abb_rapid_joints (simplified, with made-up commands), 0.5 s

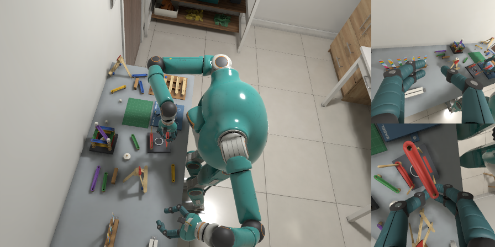R joints 94 24 -70 114 89 -94 -53, 282 55 140, -6 0 -100, -95 31 6, 3, tips 0 -12 144, 12 9 146, -12 9 146. L joints -16 65 77 105 -67 93 -108, 296 534 371, 73 -41 -54, -40 -90 15, 30, tips 0 24 146, 12 -23 147, -12 -23 147. Torso joints 470. Base. Camera 370 858 1421, -12 -57 -81, -99 1 14
T_ROB_R: MoveAbsJ [93.8,23.7,-69.5,114.2,88.8,-93.7,-52.6], v10, fine, tool0;
T_ROB_R: g_MoveTo 3.5;
T_ROB_R: Set_thumb [0.0,-11.8,144.3];
T_ROB_R: Set_index [11.5,8.9,145.9];
T_ROB_R: Set_middle [-11.5,8.7,145.7];
T_ROB_L: MoveAbsJ [-15.9,65.1,76.8,105.1,-66.9,92.6,-107.6], v10, fine, tool0;
T_ROB_L: g_MoveTo 30.0;
T_ROB_L: Set_thumb [0.0,24.1,145.7];
T_ROB_L: Set_index [11.5,-23.0,146.5];
T_ROB_L: Set_middle [-11.5,-23.0,146.5];
Set_torso [470.3];
Set_base [0.0,0.0,0.0];

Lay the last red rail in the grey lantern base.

T_ROB_R: MoveAbsJ [92.6,24.7,-69.9,116.6,87.9,-93.0,-52.2], v30, fine, tool0;
T_ROB_R: g_MoveTo 0.0;
T_ROB_R: Set_thumb [0.0,12.3,131.0];
T_ROB_R: Set_index [11.5,-9.9,136.1];
T_ROB_R: Set_middle [-11.5,-10.1,136.8];
T_ROB_L: g_MoveTo 29.9;
T_ROB_L: Set_thumb [0.0,24.0,145.7];
T_ROB_L: Set_index [11.5,-22.4,147.0];
T_ROB_L: Set_middle [-11.5,-22.4,147.0];
